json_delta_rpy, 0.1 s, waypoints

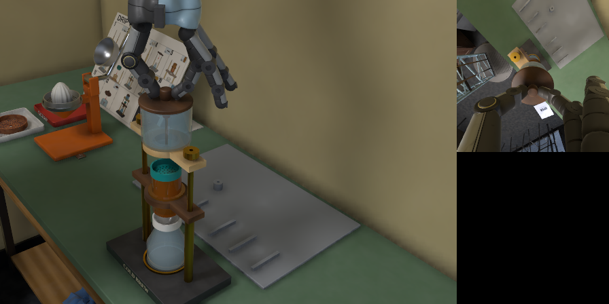R 554 -1 412, 0 0 -100, 96 -27 0, 16, tips 0 -21 175, 30 108 170, 0 18 177, -30 95 176. Base. Camera 448 -808 771, 23 83 -51, 97 -23 6

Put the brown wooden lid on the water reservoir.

{"arm": {"position": {"x": 0.0, "y": -0.1, "z": -0.3}, "rotation": {"roll": 0.0, "pitch": 0.0, "yaw": -1.5}, "grip": 0.01, "thumb": {"thumb_x": 0.0, "thumb_y": 1.0, "thumb_z": -1.0}, "index": {"index_x": 0.0, "index_y": 0.2, "index_z": -0.1}, "middle": {"middle_x": 0.0, "middle_y": -2.0, "middle_z": -1.0}, "ring": {"ring_x": 0.0, "ring_y": -0.3, "ring_z": 0.1}}, "base": {"forward": 0.4, "left": 0.0, "turn_left": 0.0}}
